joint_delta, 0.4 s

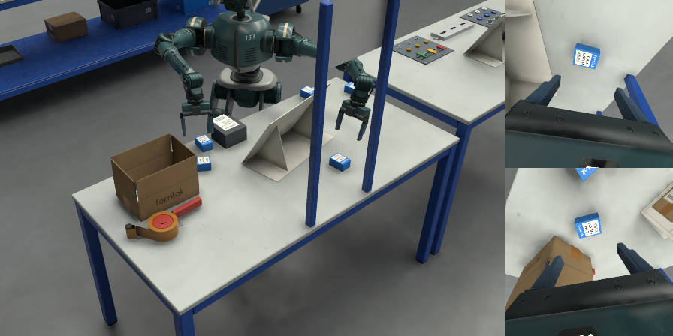R joints 108 10 -114 57 109 -66 25, 642 -59 167, 29 11 -95, -33 94 1, 100. L joints 93 63 -81 52 97 -88 -46, 544 539 167, 25 -17 -95, 58 82 0, 100. Torso joints 308. Base. Camera 2536 512 1468, -78 -14 -60, -18 98 -1

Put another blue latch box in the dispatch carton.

R458500480505477548515500 L435536492573523570520500 B500500500
